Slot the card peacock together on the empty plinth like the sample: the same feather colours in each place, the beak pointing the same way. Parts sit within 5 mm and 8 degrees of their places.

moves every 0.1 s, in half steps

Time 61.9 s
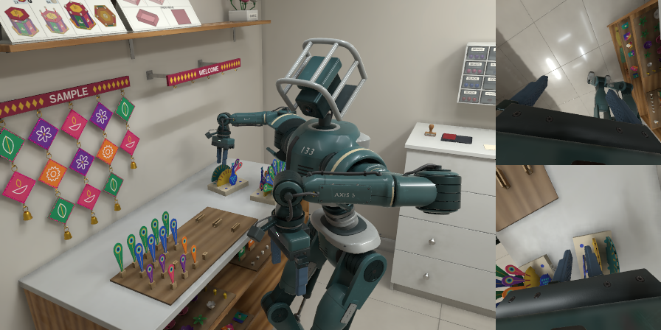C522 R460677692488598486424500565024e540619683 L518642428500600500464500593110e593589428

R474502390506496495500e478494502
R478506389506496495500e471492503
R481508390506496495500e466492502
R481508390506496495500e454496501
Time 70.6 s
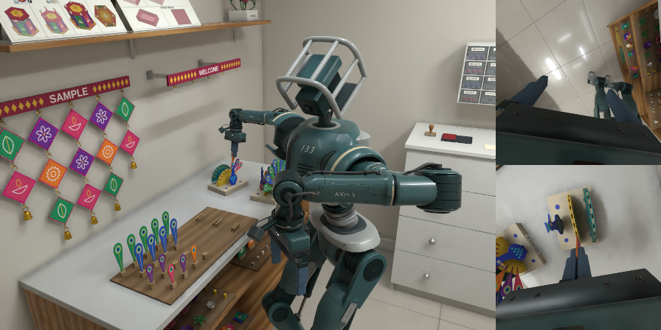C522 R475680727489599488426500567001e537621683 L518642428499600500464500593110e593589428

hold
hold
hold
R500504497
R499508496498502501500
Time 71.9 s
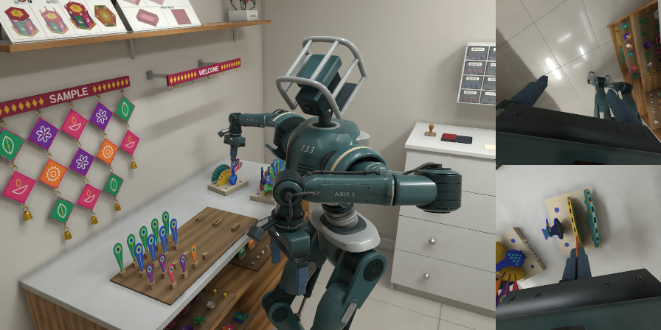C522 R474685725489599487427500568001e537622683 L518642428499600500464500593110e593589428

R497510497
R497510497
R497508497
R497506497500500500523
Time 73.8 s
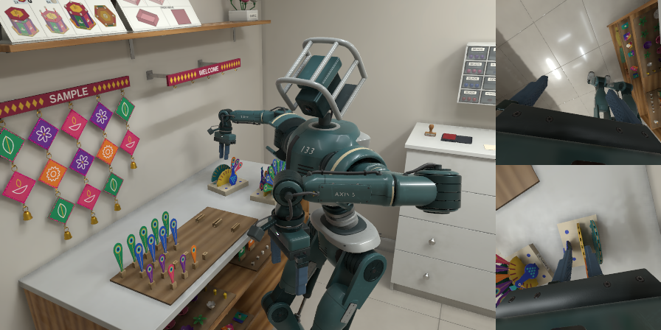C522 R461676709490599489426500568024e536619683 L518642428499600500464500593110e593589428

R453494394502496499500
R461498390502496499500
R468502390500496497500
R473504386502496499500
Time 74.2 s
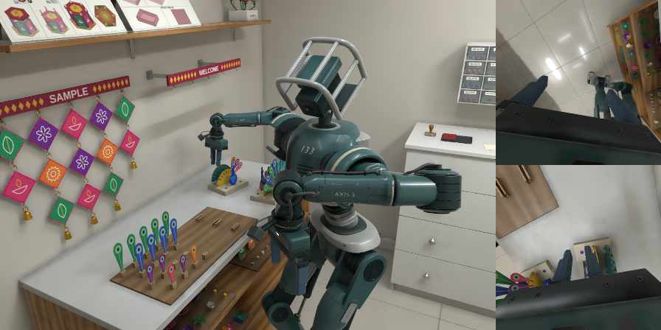C522 R454676689491599491425499566024e534618683 L518642428499600500464500593110e593589428

R476506386503496497500e474500500
R478508387e469502499
R481508387500496497500e463498499
R486510386503496497500e453494496
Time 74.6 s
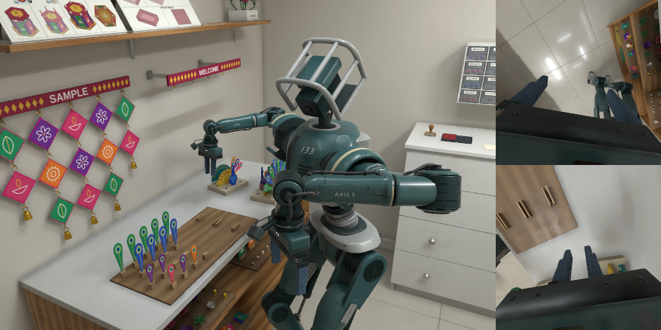C522 R449677662493599493423499563024e528618683 L518642428499600500464500593110e593589428

R487512385503496497500e448492496
R488512386502496499500e438494490
R491514387502496499500e433496487
R493514385502496499500
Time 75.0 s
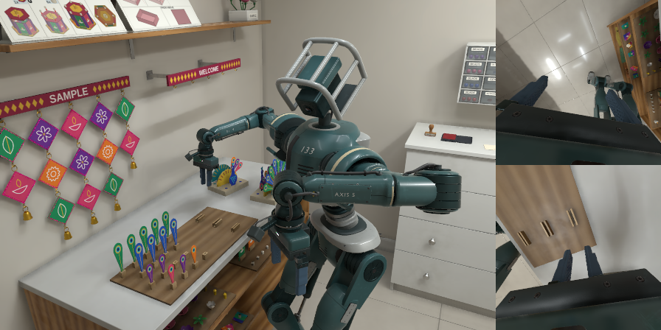C522 R447680641494600495421499561024e516617681 L518642428500600500464500593110e593589428

R493514385502496496500
R493514385
R493514385503498497500
R493514385503496497500
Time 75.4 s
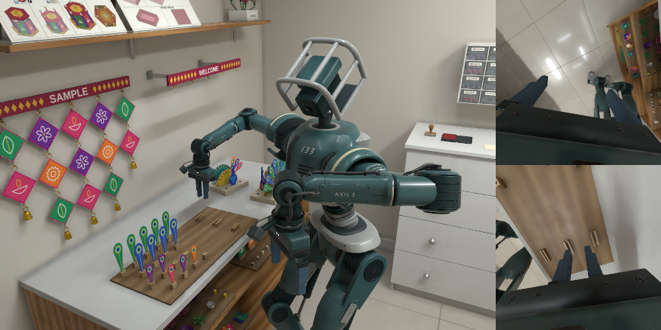C522 R446683613497600497419499559024e497616675 L518642428499600500464500593110e593589428

R491512384503496497500e402496438
R491510387502496499500e405494430
R491510387502496499500
R490510385503496497500
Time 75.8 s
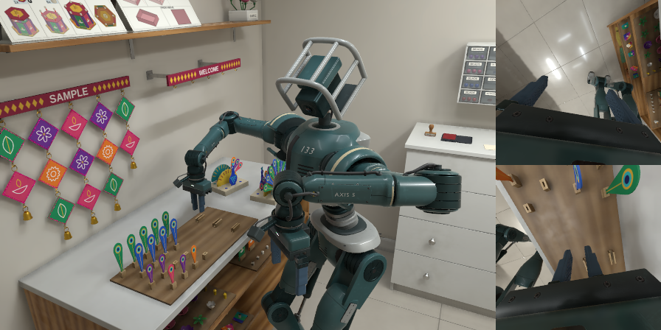C522 R444685589498600499418499557024e477615660 L518642428500600500464500593110e593589428

R490508385503496497500
R490508385503494497500
R488508386503494497500
R487506385503496497500e450498389
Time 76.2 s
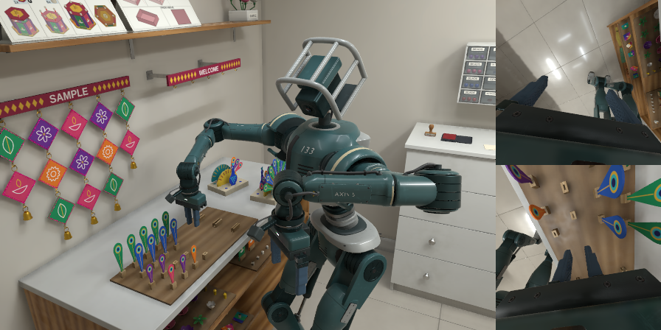C522 R442687565501600502416499554024e462617638 L518642428499600500464500593110e593589428

R487504385503496497500e460498386
R487500385503494497500
R487498388503494497500
R486496393503494497500
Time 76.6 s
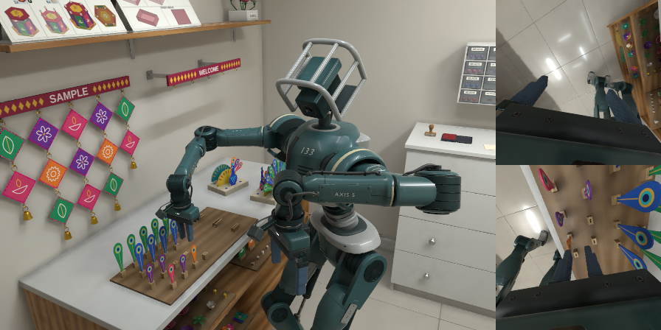C522 R439687541503600505414499551024e456617613 L518642428499600500464500593110e593590428

R485498402503496497500
R491508431502496499500
R494520461500498500500
R496518488
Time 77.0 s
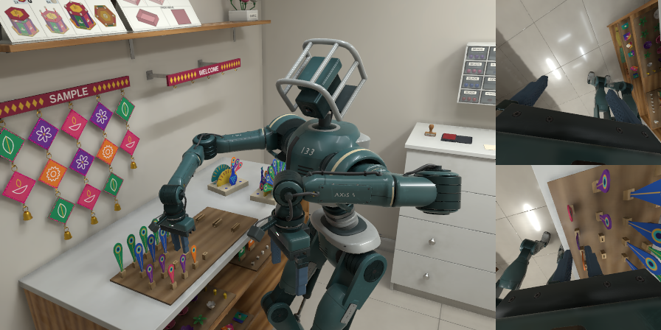C522 R437689528504600507413500549024e456620596 L518642428499600500464500593110e593590428

hold
R500500500
hold
hold
hold
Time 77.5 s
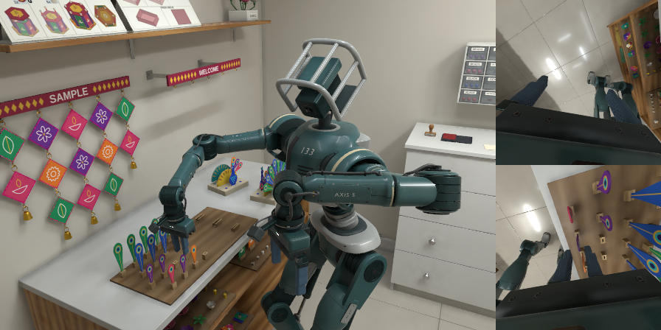C522 R437689528503600507413500549024e456620596 L518642428499600500464500593110e593590428

R500518500
R502536499
R502544499
R500538500
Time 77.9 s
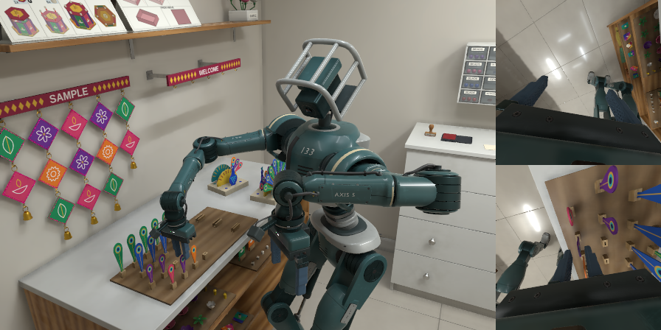C522 R438694528504600507413500549024e456623595 L518642428499600500464500593110e593590428

R500528500
R500520500
R500510500
R500506500
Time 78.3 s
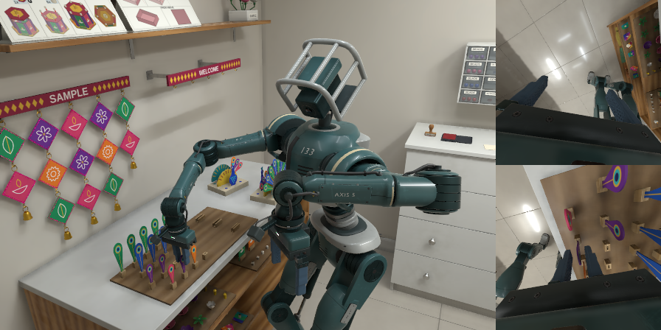C522 R437700528503600507413500549024e457626594 L518642428499600500464500593110e593590428

hold
hold
R502500499500500500476
hold
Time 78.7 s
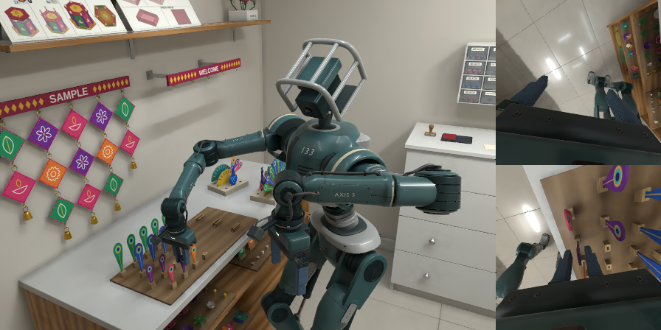C522 R437700528503600507413500549024e457626594 L518642428499600500464500593110e593590428

R500500500
hold
hold
hold
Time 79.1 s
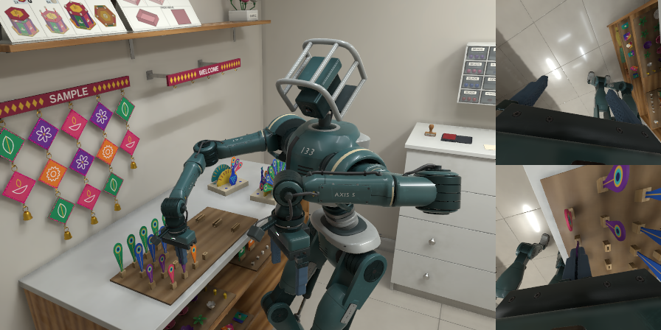C522 R437700528503600507413500549002e457626594 L518642428499600500464500593110e593590428

hold
hold
R500476500
R501450502
R503436513
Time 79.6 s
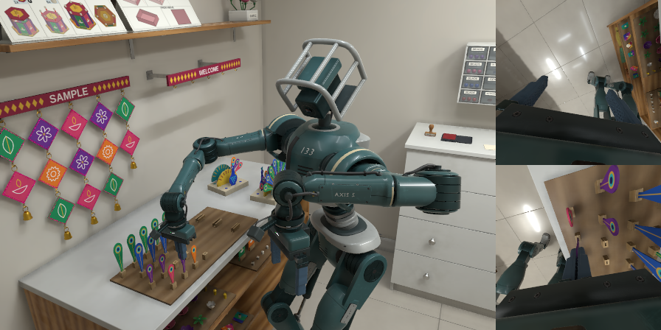C522 R438693528503600507413500549001e456623595 L518642428499600500464500593110e593590428

R506442533
R508458565498502501500
R515474593498504501500
R519484610498504501500
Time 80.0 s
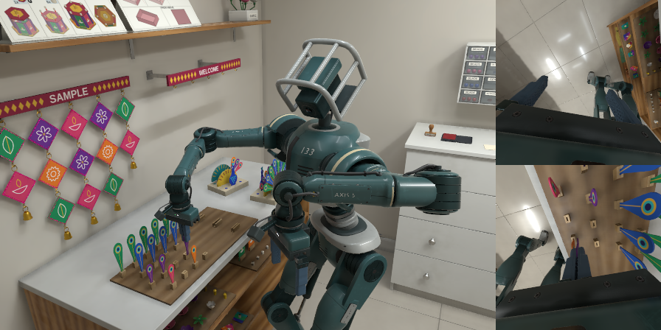C522 R440686543503600506414499550001e455618610 L518642428499600500464500593110e593590428

R519486613498504501500
R517486614498504501500e526484615
R519488613500504500500e536484609
R519490613500504500500e544488606
